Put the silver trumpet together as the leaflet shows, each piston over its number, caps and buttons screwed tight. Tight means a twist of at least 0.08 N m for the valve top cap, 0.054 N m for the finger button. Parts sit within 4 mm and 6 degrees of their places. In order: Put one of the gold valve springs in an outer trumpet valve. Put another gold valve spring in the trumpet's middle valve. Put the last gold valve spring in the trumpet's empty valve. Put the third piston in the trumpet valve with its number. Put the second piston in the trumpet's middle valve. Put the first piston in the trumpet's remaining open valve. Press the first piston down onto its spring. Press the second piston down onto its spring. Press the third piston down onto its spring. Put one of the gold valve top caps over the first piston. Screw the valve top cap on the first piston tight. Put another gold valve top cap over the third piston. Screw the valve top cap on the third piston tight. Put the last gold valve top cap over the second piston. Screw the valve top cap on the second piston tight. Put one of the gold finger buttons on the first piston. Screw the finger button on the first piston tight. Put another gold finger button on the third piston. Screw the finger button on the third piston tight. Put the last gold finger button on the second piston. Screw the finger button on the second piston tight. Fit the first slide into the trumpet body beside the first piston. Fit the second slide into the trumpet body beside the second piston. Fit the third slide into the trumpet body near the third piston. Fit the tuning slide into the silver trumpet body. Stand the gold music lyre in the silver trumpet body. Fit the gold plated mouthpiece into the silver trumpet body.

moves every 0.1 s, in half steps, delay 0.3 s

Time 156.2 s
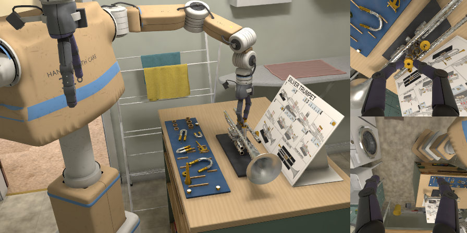C526 R455557400500600500484500599126t500426646i500574647e400493389 L563654544502600499555500584017t500517645i500484645e520560570

hold
hold
L496490498
L496486498
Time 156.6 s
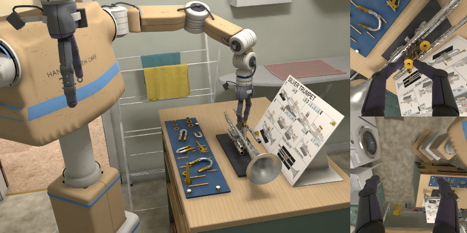C526 R455557400500600500484500599126t500426646i500574647e400493389 L563655545502600499555500584017t500517645i500484645e520560570

L496488500
hold
hold
hold
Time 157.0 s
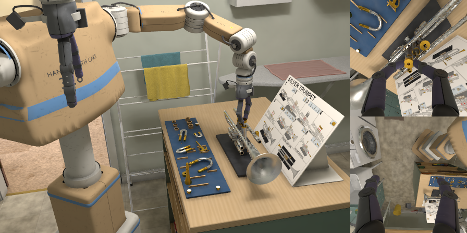C526 R455557400500600500484500599126t500426646i500574647e400493389 L563654545502600499555500584017t500517645i500484645e520560570

L498498498
L498500498498500500500
L496504498
L496506500
hold
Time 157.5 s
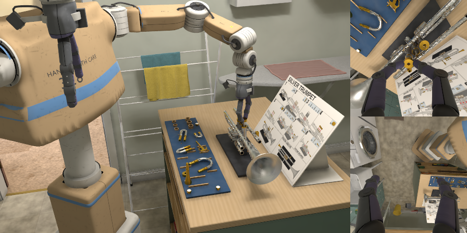C526 R455557400500600500484500599126t500426646i500574647e400493389 L563654544502600499555500584017t500517645i500484645e520560570

L496500500
hold
hold
hold
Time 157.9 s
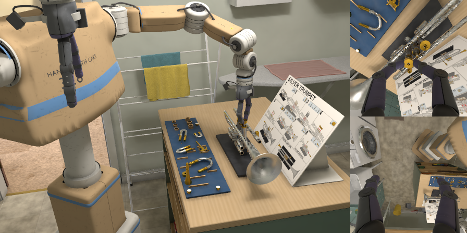C526 R455557400500600500484500599126t500426646i500574647e400493389 L563656544501600498555501584017t500517645i500484645e520561570

L496504500
L496510500
L498512500
L498510500
L496508500
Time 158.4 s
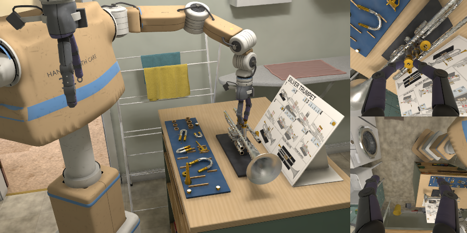C526 R455557400500600500484500599126t500426646i500574647e400493389 L563657545501600498555501584017t500517645i500484645e520562569

L496506500
L498500500502504502500
L498496498504514502500
L498498498504550502500
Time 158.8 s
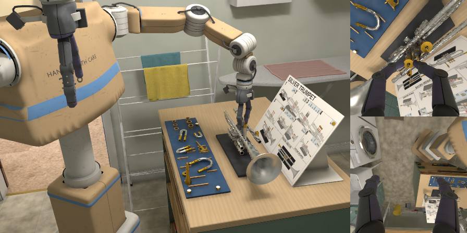C526 R455557400500600500484500599126t500426646i500574647e400493389 L563660545501600498555501584017t500517645i500484645e520563568

L498498498502586500500
L498496500500606500500
L496496500500608500500
L496496500500608498500e504498494
